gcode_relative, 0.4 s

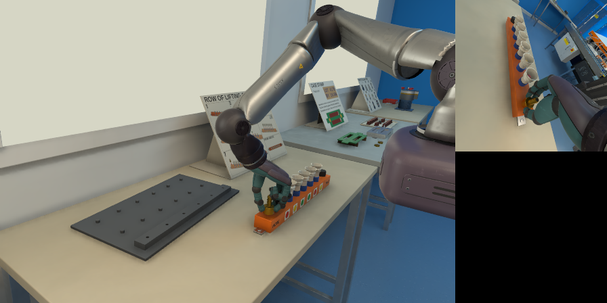R 397 -12 58, 0 0 -100, -59 -80 0, 20, tips 15 30 124, 23 65 125, 6 65 125, -10 40 64, -21 39 57. Base. Camera 96 671 418, 51 -81 -29, -84 -55 6

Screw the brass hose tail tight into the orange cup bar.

G91 G1 X1.0 Y-0.8 Z-0.2 A-0.1 B0.1 C-28.0 S4.9
M100 (thumb) 0.0 2.3 -0.4
M100 (index) -0.3 -2.3 -0.2
M100 (middle) 0.5 -1.2 -0.4
M100 (ring) 0.1 -0.1 -3.9
M100 (little) 0.7 1.1 -2.3
